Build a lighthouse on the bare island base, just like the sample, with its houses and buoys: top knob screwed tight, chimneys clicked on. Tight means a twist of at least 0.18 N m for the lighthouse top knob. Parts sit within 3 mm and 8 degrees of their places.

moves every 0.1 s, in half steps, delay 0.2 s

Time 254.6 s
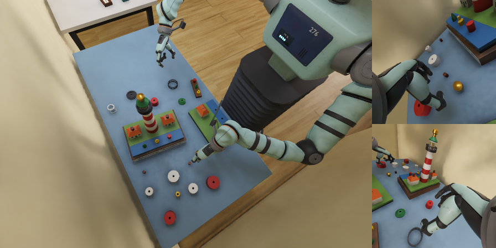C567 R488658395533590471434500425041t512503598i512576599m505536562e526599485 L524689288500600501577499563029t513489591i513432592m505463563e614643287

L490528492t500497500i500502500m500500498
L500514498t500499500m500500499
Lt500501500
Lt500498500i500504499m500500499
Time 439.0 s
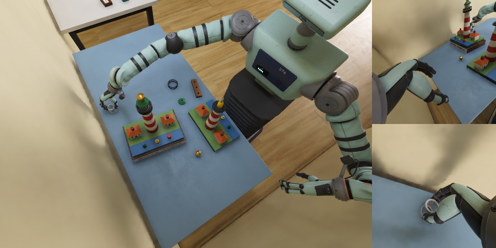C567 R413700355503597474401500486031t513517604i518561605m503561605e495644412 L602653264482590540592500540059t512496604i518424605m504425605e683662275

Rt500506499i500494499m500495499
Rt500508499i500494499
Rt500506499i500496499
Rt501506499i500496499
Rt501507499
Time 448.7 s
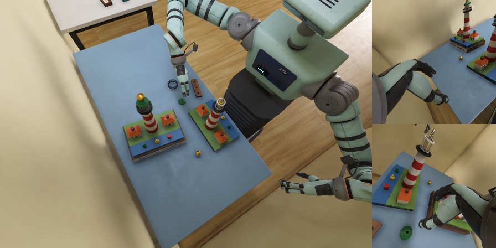C567 R508665366515599500509499400063t513501605i518577606m503577605e503622460 L602653264482590540592500540059t512496604i518424605m504425605e683662275

R464558584501504513500t500497500i500503500
R460556582500504510500t500497500i500503500m500503500
R459556581500504510500t500497500i500503500m500503500
R461558570t500497500m500503500
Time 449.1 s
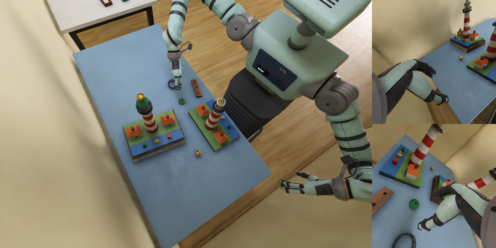C567 R498680387504600500505499400072t512497605i518582606m503581605e516605472 L602653264482590540592500540059t512496604i518424605m504425605e683662275

R467558558502500504500
R482548536
R494536515501500503500
R501518506
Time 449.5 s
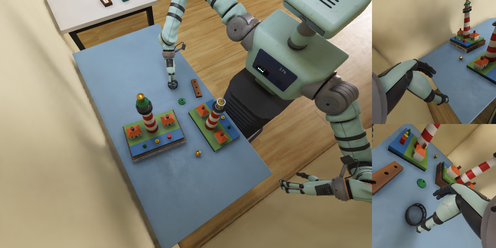C567 R491691398501600500504500400078t512494604i518584606m503584605e517604472 L602653264482590540592500540059t512496604i518424605m504425605e683662275

hold
hold
hold
hold
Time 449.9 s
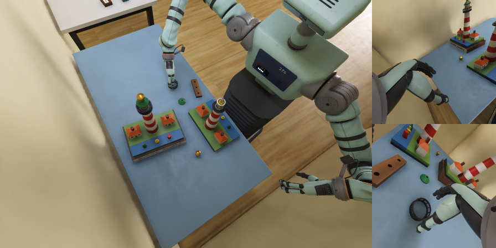C567 R491695399500600500504500400078t512494604i518584606m503584605e516607473 L602653264482590540592500540059t512496604i518424605m504425605e683662275

R504516501t500502500
R507532500t500506501i499497501m500498500
R507534500t500502500i499498500
R507528500t500505500i500493500m500493500
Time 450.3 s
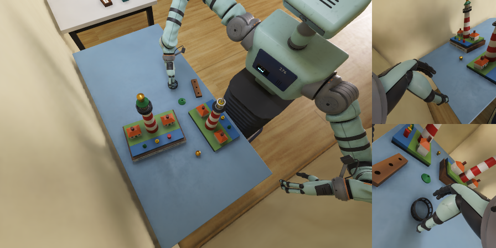C567 R491698399500600500504500400076t513495605i518584606m503584605e515608473 L602653264482590540592500540059t512496604i518424605m504425605e683662275

R504516501t500509499i500491499m500488500
R502504501t500510500i500491500
Rt500502500i500501500m500499500
R502498501t500507500i500496500m500497500
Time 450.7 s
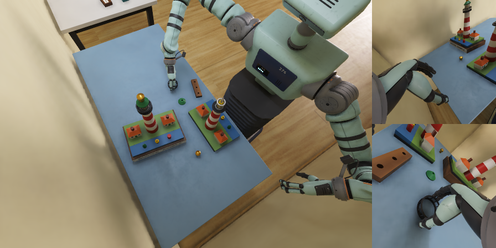C567 R492704399500600500504500400056t513505605i518574606m503573605e514614473 L602653264482590540592500540059t512496604i518424605m504425605e683662275

Rt500503500i500498500m500495500
Rm500495500
Ri500501500m500500499
Rt500507500i500498500m500499500
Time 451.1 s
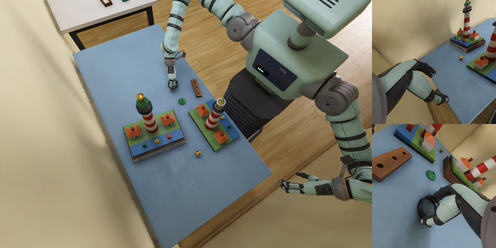C567 R492704399500600500504500400052t513507605i518572606m503571606e514614473 L602653264482590540592500540059t512496604i518424605m504425605e683662275

Rt500512499i500494499m500497499
hold
Rt501511498i500492499m501493499
Rt501511499i500490500m501494500
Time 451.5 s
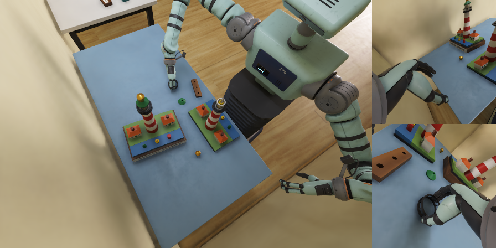C567 R492704399500600500504500400048t513511605i518571605m503571605e514614473 L602653264482590540592500540059t512496604i518424605m504425605e683662275

Rt501511499m501494500
Rt501512499
Rm500495499
R502494504
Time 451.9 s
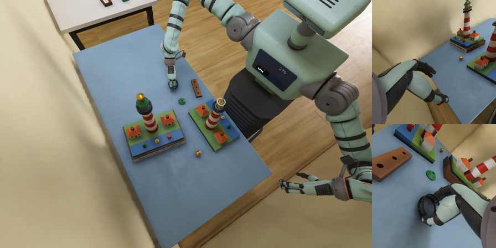C567 R492704399500600500504500400045t513511604i519570605m504568605e514614473 L602653264482590540592500540059t512496604i518424605m504425605e683662275

R502476504
R503452499
R512428486501498498500
R522412472501494498500
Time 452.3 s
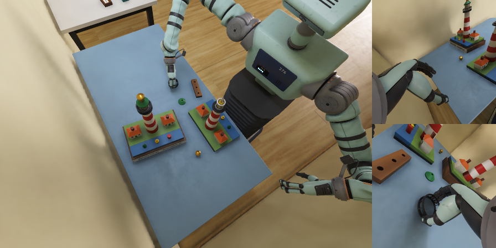C567 R492699399500600500504500400045t513511604i518570605m503568605e515610473 L602653264483590540592500540059t512496604i518424605m504425605e683662275

R537420450499490497500
R552436432498486496500
R556442427499482497500
R556440427499482497500
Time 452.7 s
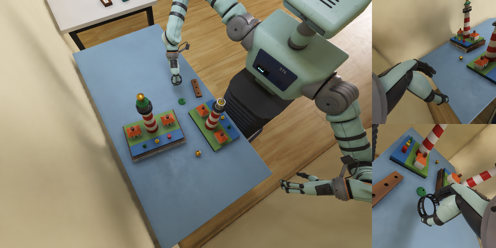C567 R499684390501600501509500400045t513511604i518570605m503568605e517603472 L602653264482590540592500540059t512496604i518424605m504425605e683662275

R554434428497480498500e459554474
R554428433498478499500e454550458
R553424437498476499500e451546444
R551422440497474501500
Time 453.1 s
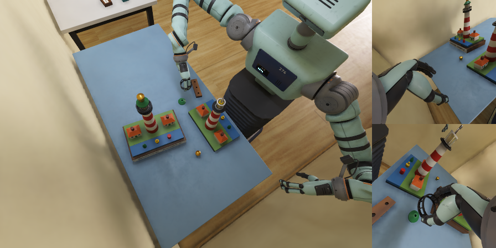C567 R511670374502600500524500403045t513511604i518570605m503568605e510613469 L602653264483590540592500540059t512496604i518424605m504425605e683662275

R550418445496472502500
R548414448496472502500
R548412448498472503500
R548414448498470503500
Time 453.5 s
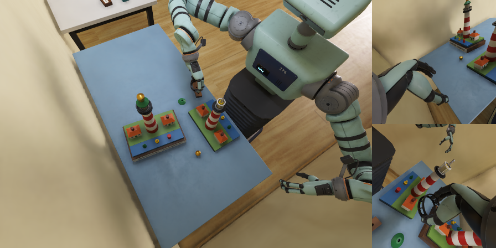C567 R522653361500600499543499410045t513511604i518570605m503568605e500621455 L602653264483590540592500540059t512496604i518424605m504425605e683662275

R550418445495470504500
R553424442492470504500
R554438435492470504500
R552458432492472504500
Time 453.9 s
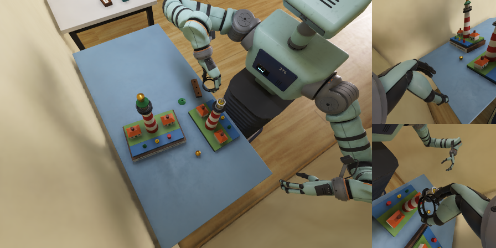C567 R532635348497600497562499422045t513511604i518570605m503568605e494618433 L602653264483590540592500540059t512496604i518424605m504425605e683662275

R541500448492480504500t502512498i498492499
R523538470493488503500
R508548491
R501538503
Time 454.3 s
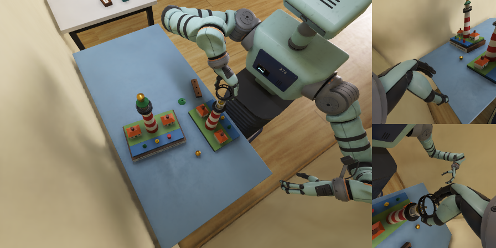C567 R543632334495600492576498435045t514511604i517570605m503568605e494617410 L602653263482590540592500540059t512496604i518424605m504425605e683662275

R499520504
hold
hold
hold
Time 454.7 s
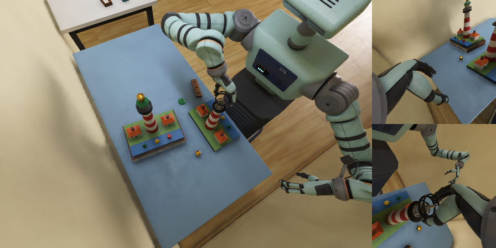C567 R543638334495599491577498436045t514512604i517569605m503568605e494621411 L602653264482590540592500540059t512496604i518424605m504425605e683662275

R501498503
hold
Rt499512499
hold
hold
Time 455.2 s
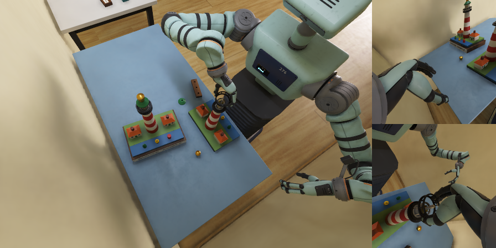C567 R543638334495599491576498436045t514512604i517569605m503568605e493621411 L602653264482590540592500540059t512496604i518424605m504425605e683662275

hold
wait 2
R501498503498500503500
R499500502494500505500
R499500502494500505500
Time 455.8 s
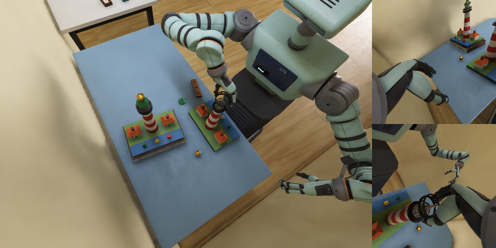C567 R543638334495599490576498436045t513511604i517569605m503568605e493621411 L602653264482590540592500540059t512496604i518424605m504425605e683662275

R499502502494500505500
R499508502495500504500
R501516503
R501528503
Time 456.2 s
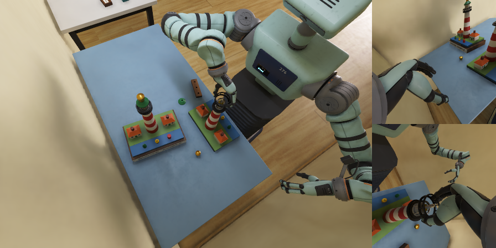C567 R542639334491599486577498436045t513511604i517569605m503568605e493622411 L602653264482590540592500540059t512496604i518424605m504425605e683662275

R501536503
R501532503
R501522503
R501514503
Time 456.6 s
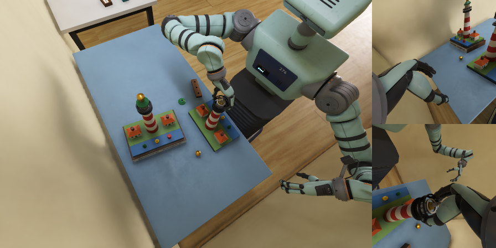C567 R542646334491599486577498436045t513511604i517569605m503568605e493627413 L602653264482590540592500540059t512496604i518424605m504425605e683662275

R502510504
hold
hold
hold
